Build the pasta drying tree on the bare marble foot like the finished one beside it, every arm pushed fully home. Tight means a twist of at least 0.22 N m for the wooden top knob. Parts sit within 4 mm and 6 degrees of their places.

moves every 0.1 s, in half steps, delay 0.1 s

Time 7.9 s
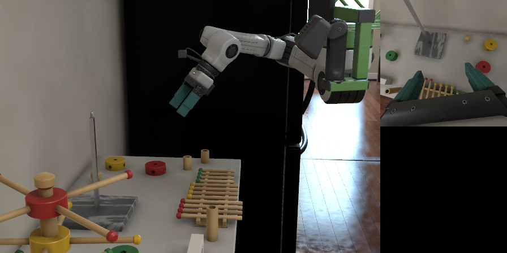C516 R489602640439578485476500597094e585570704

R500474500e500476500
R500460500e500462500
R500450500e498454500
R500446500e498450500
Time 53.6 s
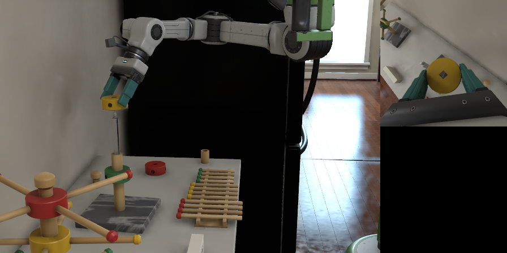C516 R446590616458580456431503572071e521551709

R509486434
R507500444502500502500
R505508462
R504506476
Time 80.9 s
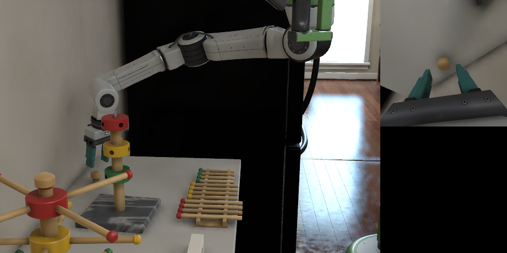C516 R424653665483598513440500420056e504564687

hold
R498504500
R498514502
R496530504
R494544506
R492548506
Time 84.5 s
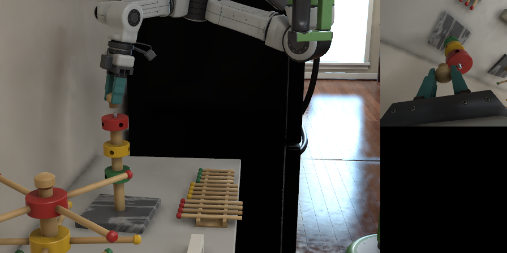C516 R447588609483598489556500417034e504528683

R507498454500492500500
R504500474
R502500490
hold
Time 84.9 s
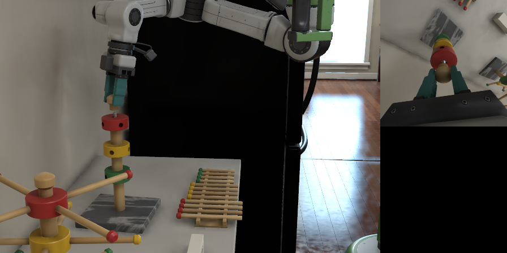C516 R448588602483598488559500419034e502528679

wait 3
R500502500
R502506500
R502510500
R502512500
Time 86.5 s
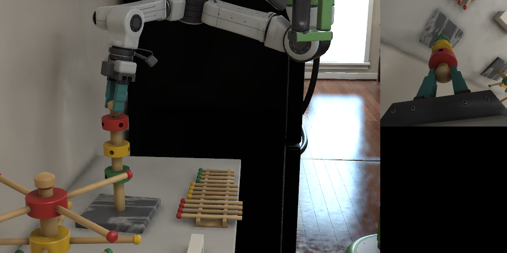C516 R448592602482598491548500412034e502528677

R500502502498606500500
R500502502500614500500
R500502502500616500500
R500502502498616502500
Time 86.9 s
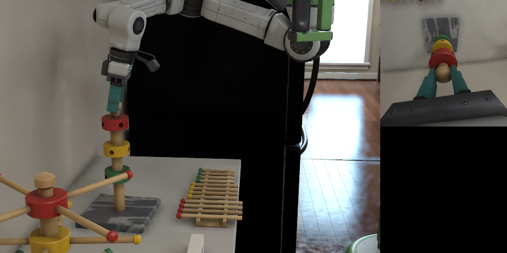C516 R448592602480598504485501401034e501523671

R502502502500618502500e485508460
R502502502500618502500
R502502502498616500500
R502502502500616500500
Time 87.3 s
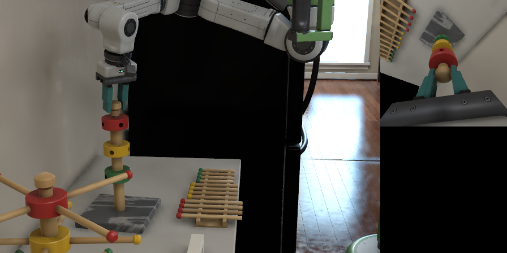C516 R449592603489598518416500446034e498522662

R504502502500616502500
R504502500500616502500
R504502500500616500500
R504502500500616502500
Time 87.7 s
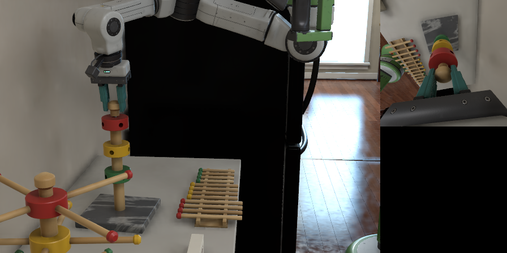C516 R449592603506598520404500527034e496525656

R504502500500618502500
R504502498500618500500
R502502498500616500500
R502502498500616500500
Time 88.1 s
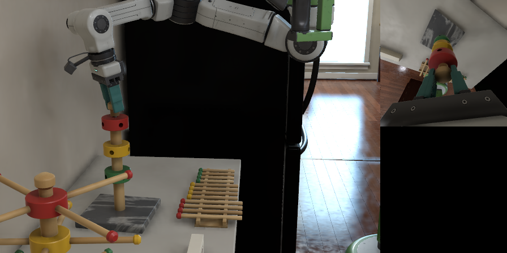C516 R450592602519598506467500595034e496527659

R502502498500616500500e511486532
R500502498500616500500
R500502498500616500500
R500502498500616500500
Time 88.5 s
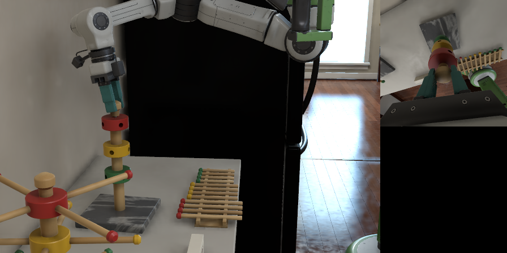C516 R450592602518598492540500592034e498525664

R500500498500616500500
R498500498500616500500
R498500498498612500500
R498500498498596500500e516476516
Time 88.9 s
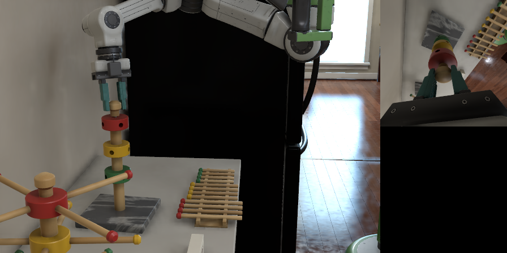C516 R449592602504598480598500521034e504516672

R500502500500574500511e506502518
R500500500500542500500e500516516
R500500500500508500500
R502500500500472500500e488534508
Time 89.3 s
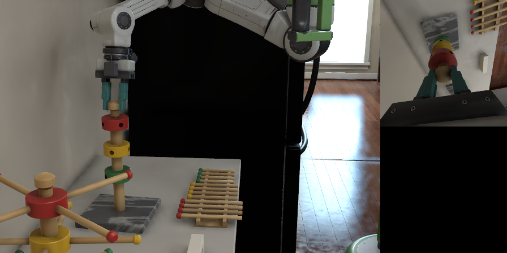C516 R449592602495598480597500477034e505516674

R502500500502442500500
R502502500504416500500
R504500500504396500500
R502500502504388500500
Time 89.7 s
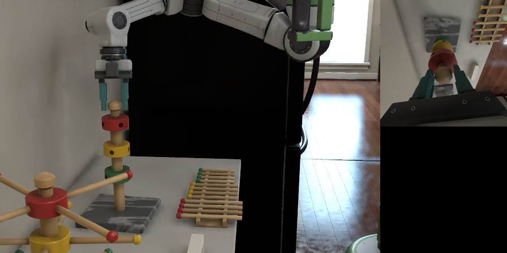C516 R449592602502598481599500514045e502523674

R502498502504388502500
R502500500504388504500
R502500502502388504500
R502500502502386504500
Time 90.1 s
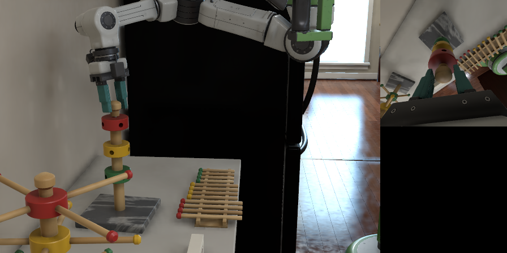C516 R450592602514599492548500587045e497529666

R500498504500386504500
R500498502500388504500
R498500502500388506500
R500500500498386504500
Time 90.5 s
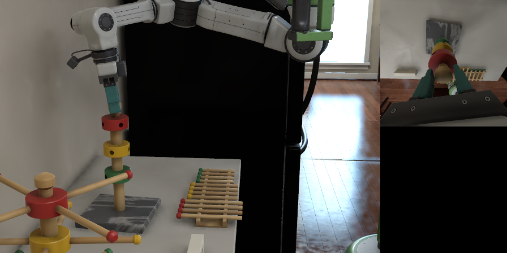C516 R450592603513599503478500598045e496530663

R498498502498386504500
R498498502496388502500
R498498502496388502500
R500500500496388500500
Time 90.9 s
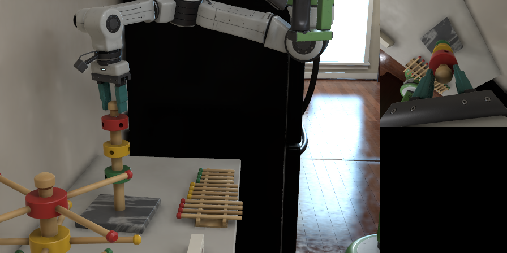C516 R449592603505599509413500550045e496530663

R500500498496386500500
R498500498496386500500
R498500500496388498500
R500498500496388496500
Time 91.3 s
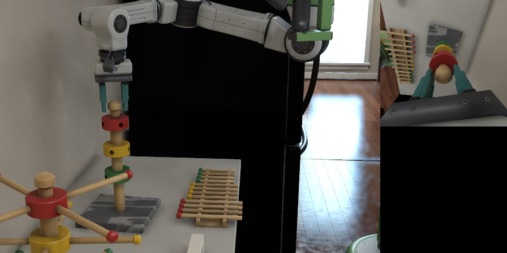C516 R449592603498600507405500469045e497531667

R500500500498388496500
R500500498498386496500
R500500498498386496500
R502498500500388496500
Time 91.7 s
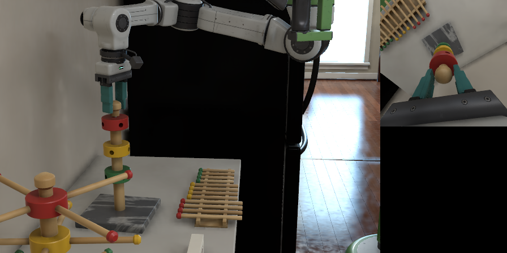C516 R449592602497600502458500409045e497534669

R502500500500390496500
R502500498500406496500
R500500500502428498460
R500498500502460498460
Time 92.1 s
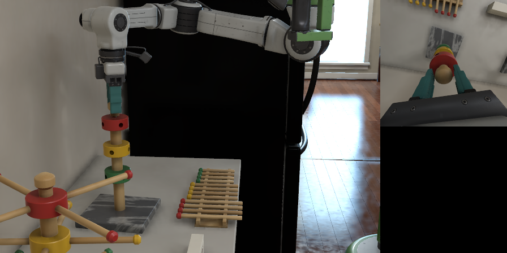C516 R449593602499600500533500406045e497537670

R500498500500488498460
hold
R502500500
R502500500500502500461
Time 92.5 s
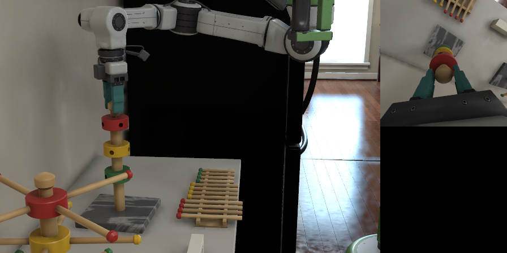C516 R449592602500600500549500413036e496537669

hold
R502500500500500500500
hold
hold
R502500500500528500500
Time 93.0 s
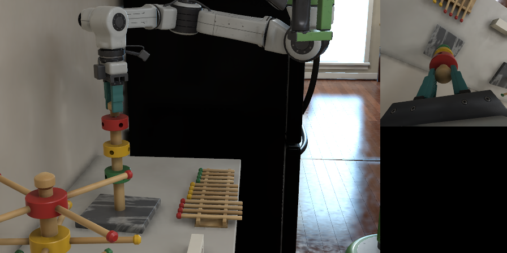C516 R449592602500600500549500413034e496537670

R502500500500560500500
R502500500500588500500
R502500500500608500500
R502500500500616500500
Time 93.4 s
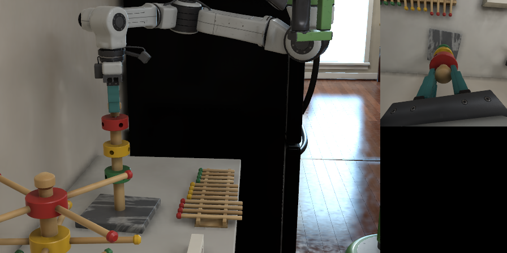C516 R449592602500600500492500400034e497536670

R502500500500618500500
R502500500500618500500
R502500500500618500500
R502500500500618500500
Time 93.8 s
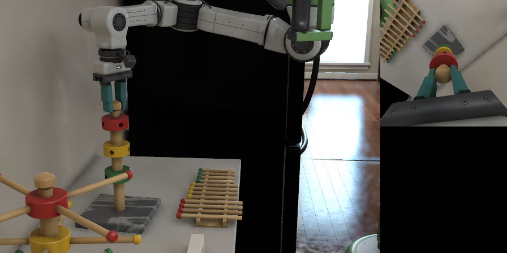C516 R449592602500600500420500441034e497534669

R502500500500618500500
R502500500500616500500
R502500500500616500500
R502500500500616500500
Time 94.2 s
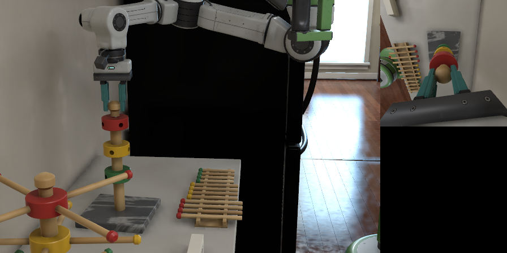C516 R449592603500600500402500522034e497531669

R502500500500618500500
R500500500500618500500
R500500500500616500500
R500500498500616500500
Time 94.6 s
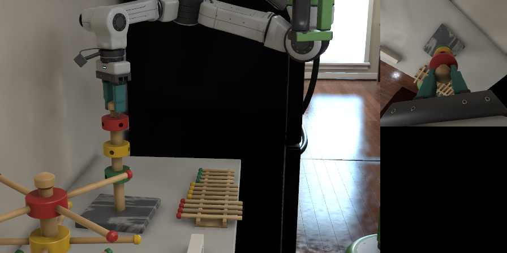C516 R449592602500600500452500588034e498528669

R500500500500618500500
R500500500500618502500
R500500500500616502500e506476494
R500500500500616500500
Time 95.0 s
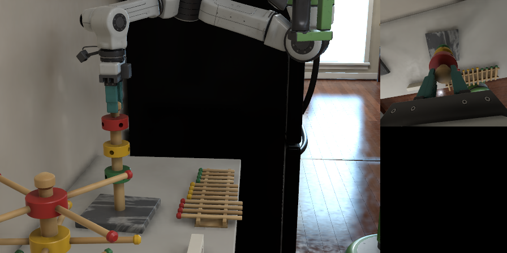C516 R449592602500600500535500594034e499524668

R500500500500618500500
R500500500500618500500
R500500500500616500500
R500500500500616500500
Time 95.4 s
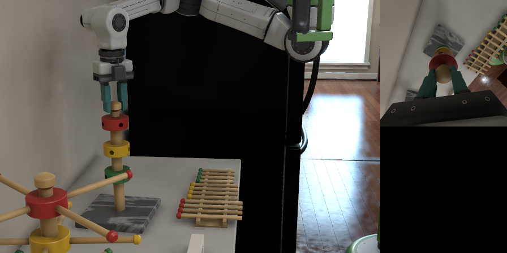C516 R449593602500600500594500535034e500520666

R500500500500614500500
R500500500500598500500e502496500
R500500500500576500511
R500500500500542500500
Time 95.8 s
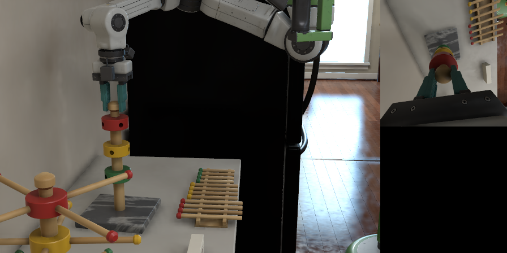C516 R449593602500600500594500465034e500518665

R502500500500508500500
R502500500500470500500
R502500500500440500500
R500500500500412500500
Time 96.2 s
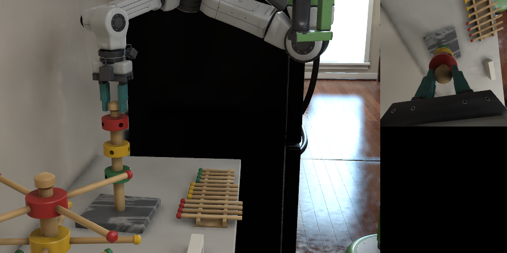C516 R449593602500600500598500480045e500519665

R500500500500392500500
R502500500500384500500
R502500502500384502500
R500498502500384500500
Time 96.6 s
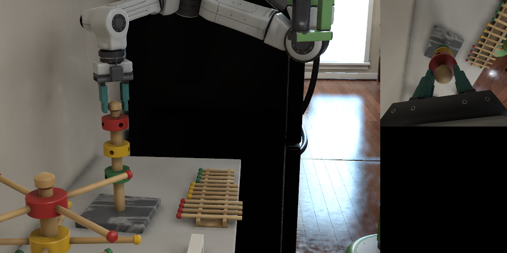C516 R449593602500600500587500549045e499522667

R500498500500382500500
R500500500500382500500
R502500502500382500500
R500500502500384500500
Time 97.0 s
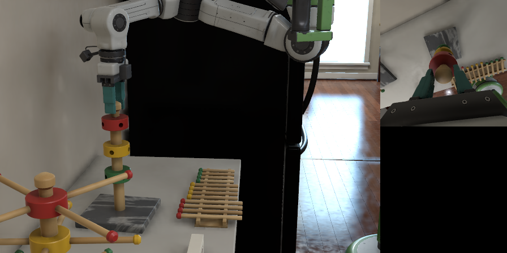C516 R449593602500600500509500600045e498527668

R500498500500384500500
R500500500500382500500
R500498500500382500500
R500500500500382500500
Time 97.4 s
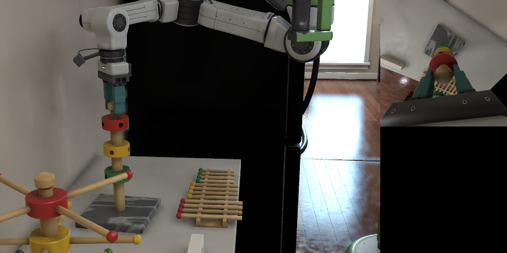C516 R449593602500600500431500572045e498531669

R500500500500382500500
R500500502500384500500
R500498500500384500500
R500500500500382500500
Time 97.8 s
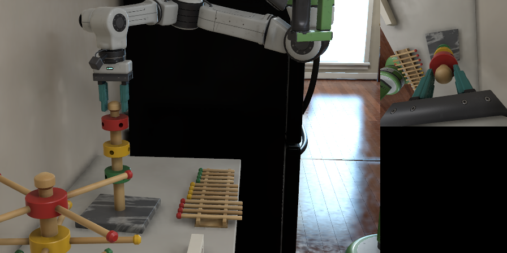C516 R449593603500600500400500506045e497533669

R500500498500382500500
R498498500500382500500
R500498500500382500500
R500500500500384500500
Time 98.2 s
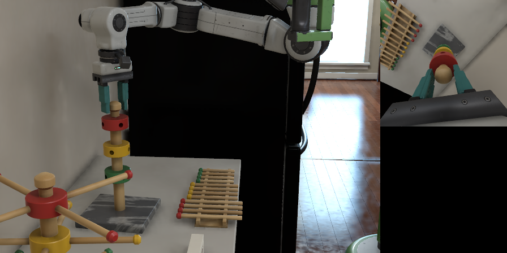C516 R449593602500600500431500428045e497535670

R500500498500384500500
R500500498500382500500
R502498500500386500500
R502498500500402500500
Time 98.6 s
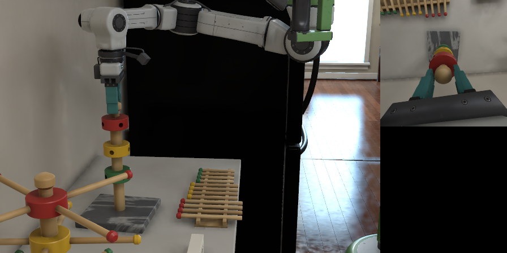C516 R449593602500600500510500400045e496537670

R500500500500424500460
R500500500500458500460
R500500500500488500460
hold
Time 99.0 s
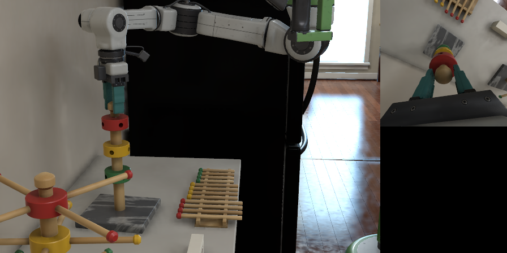C516 R449593602500600500552500415045e496539670

R500498500500502500460
R500498500500502500465
hold
hold
hold
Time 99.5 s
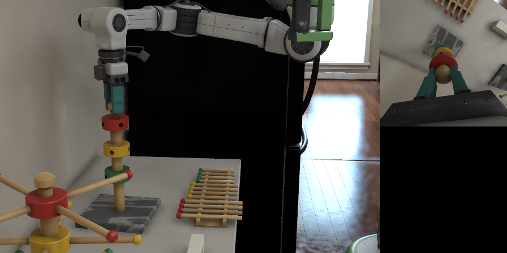C516 R449593602500600500551500414034e496539670

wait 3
R500496500
hold
hold
R500496500500528500500
R500496500500560500500
R500496500500588500500
R500496500500606500500
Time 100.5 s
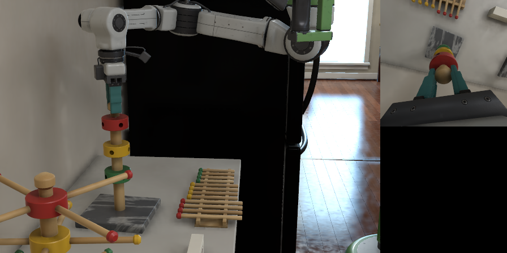C516 R449593602500600500515500401034e496538670

R500496500500616500500
R500496500500618500500
R500496500500618500500
R502496500500616500500
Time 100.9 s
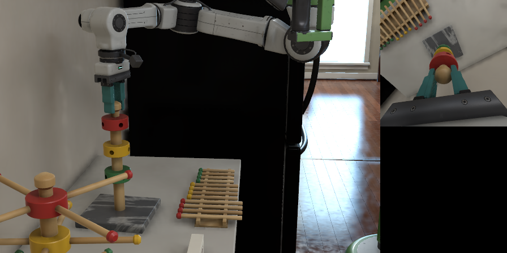C516 R449593602500600500436500424034e497536670

R502496500500616500500
R502496500500618500500
R502496500500618500500
R502496500500618500500
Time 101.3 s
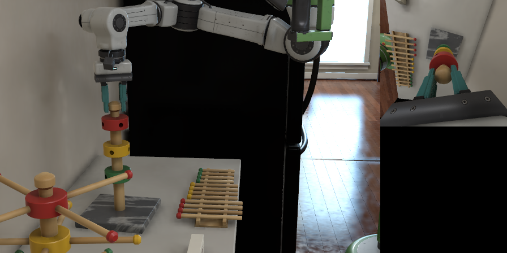C516 R449593602500600500400500499034e497533670

R502496500500618500500
R502496500500618500500
R502496500500616500500
R502496500500616500500
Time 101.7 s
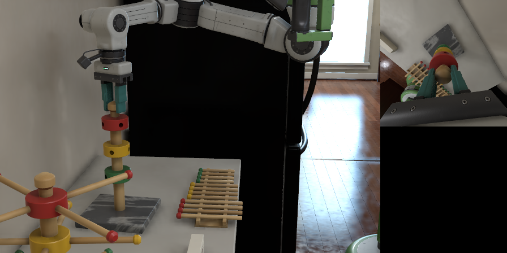C516 R449593602500600500434500575034e498531669

R500496500500618500500
R500496500500618500500
R500496500500618500500
R500498500500618500500
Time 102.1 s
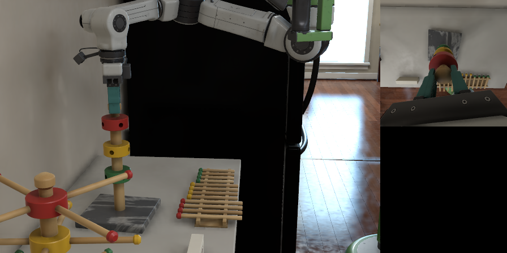C516 R449593602500600500513500599034e498528668

R500498500500618500500
R500498500500618500500
R500498500500618500500
R500498500500616500500
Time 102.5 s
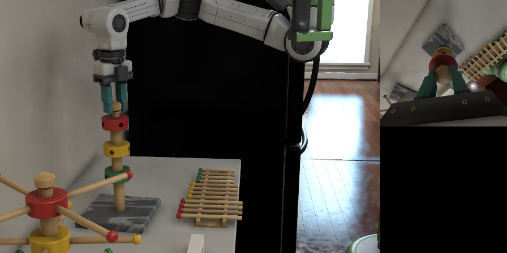C516 R449593602500600500578500563034e499525667

R500498500500616500500
R500498500500614500500
R500498500500600500500
R500498500500576500511
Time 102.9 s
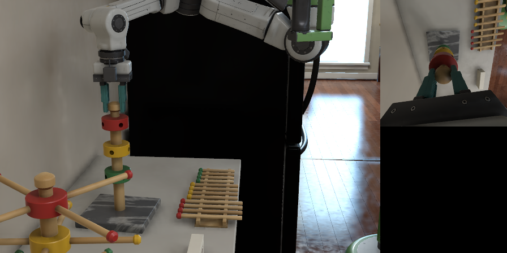C516 R449593602500600500599500485034e500521666

R500498500500542500500
R502498500500508500500
R502498500500470500500
R502498500500440500500
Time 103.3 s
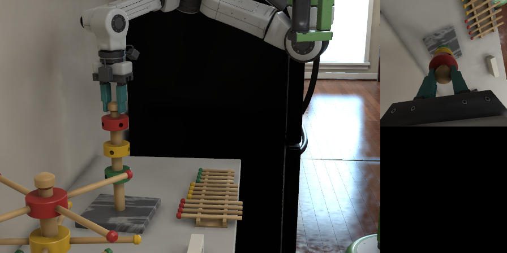C516 R449593602500600500595500468039e500519666

R500498500500412500500
R500498500500392500500
R502500500500384502500
R502500502500384502500
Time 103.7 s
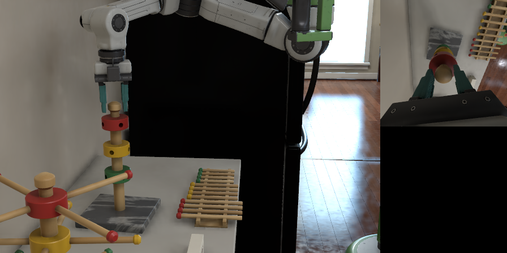C516 R449593602500600500592500540045e499523667

R500500502500384500500
R500498502502382500500
R502498500502382500500
R500500500500382500500
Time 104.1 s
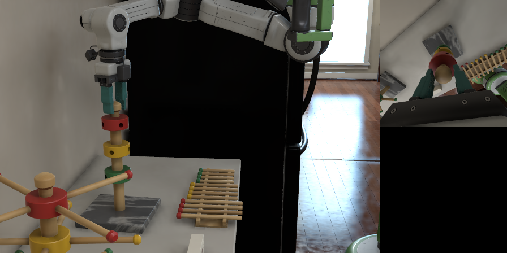C516 R449593602500600500540500592045e499526668

R500500500500384500500
R500500502500384500500
R500498500500382500500
R500500500500382500500
